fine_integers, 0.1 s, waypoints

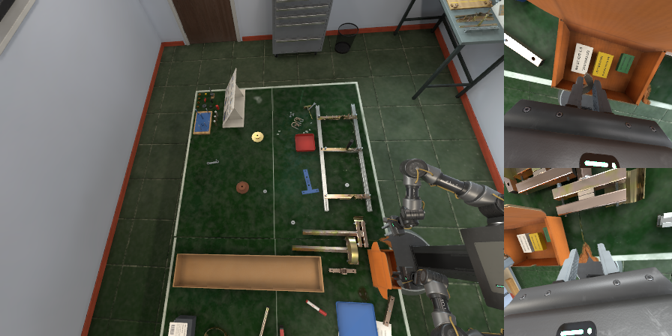R 421 -186 123, 21 23 -95, 3 -97 -23, 36. L 414 67 113, 18 0 -98, 0 -100 0, 18. Base. Camera 1118 -72 1584, 9 -37 -93, -99 0 -10
42062,-18628,12290,-28905,-101,-3060,3636,41409,6707,11254,-31253,62,-2758,1840,0,0,0

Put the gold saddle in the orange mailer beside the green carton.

42042,-18490,12314,-28929,-10,-3042,3636,41061,-1907,10115,-31346,432,-2740,1573,10,0,-2
